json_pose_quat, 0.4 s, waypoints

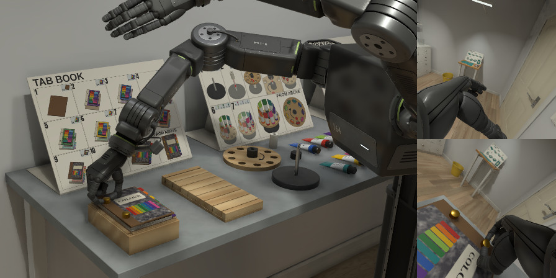R 644 -118 61, 0 0 -100, 91 42 0, 6, tips 14 26 90, 15 51 92, 6 36 62, -8 34 56, -17 33 50. L 627 48 490, 66 -54 -53, -63 -77 0, 81, tips 13 10 103, 18 -89 104, 3 -90 105, -11 -90 102, -24 -88 86. Base. Camera 791 1031 643, -29 -89 -35, -95 30 4
{"right": {"position": [0.644, -0.118, 0.061], "rotation": [0.000, 0.537, 0.844, 0.000], "gripper": 0.006, "thumb": [0.014, 0.026, 0.090], "index": [0.015, 0.051, 0.092], "middle": [0.006, 0.036, 0.062], "ring": [-0.008, 0.034, 0.056], "little": [-0.017, 0.033, 0.050]}, "left": {"position": [0.627, 0.048, 0.490], "rotation": [0.164, 0.824, -0.294, 0.456], "gripper": 0.081, "thumb": [0.013, 0.010, 0.103], "index": [0.018, -0.089, 0.104], "middle": [0.003, -0.090, 0.105], "ring": [-0.011, -0.090, 0.102], "little": [-0.024, -0.088, 0.086]}, "base": [0.000, 0.000, 0.000]}

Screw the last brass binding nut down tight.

{"right": {"position": [0.643, -0.118, 0.061], "rotation": [-0.004, 0.800, 0.600, 0.000], "gripper": 0.000, "thumb": [0.017, 0.046, 0.079], "index": [0.019, 0.033, 0.079], "middle": [0.006, 0.036, 0.057], "ring": [-0.008, 0.034, 0.052], "little": [-0.018, 0.033, 0.048]}, "left": {"position": [0.628, 0.048, 0.490], "rotation": [0.164, 0.823, -0.294, 0.457]}}
